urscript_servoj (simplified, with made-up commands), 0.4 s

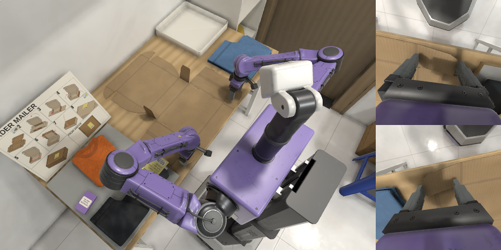R joints 68 98 94 130 -71 -87 54, 343 -376 805, 0 5 -100, -6 100 5, 71. L joints 113 18 52 128 -75 -59 123, 307 36 786, 0 -5 -100, -7 100 -5, 94. Torso joints 685. Base. Camera 50 340 1867, 30 -34 -89, -77 -64 -1
right: servoj([1.1891, 1.7177, 1.6390, 2.2732, -1.2452, -1.5163, 0.9500])
right: rq_move(62)
left: servoj([1.9717, 0.3180, 0.9130, 2.2411, -1.3104, -1.0339, 2.1507])
left: rq_move(0)
set_torso([0.685])
set_base([0.000, 0.000, 0.0000])

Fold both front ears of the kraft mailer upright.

right: servoj([1.2349, 1.7125, 1.7117, 2.3372, -1.1230, -1.6291, 1.0514])
right: rq_move(67)
left: servoj([2.0381, 0.3284, 1.0059, 2.2385, -1.1577, -1.0870, 2.1144])
left: rq_move(2)
set_base([0.000, 0.000, 0.0001])
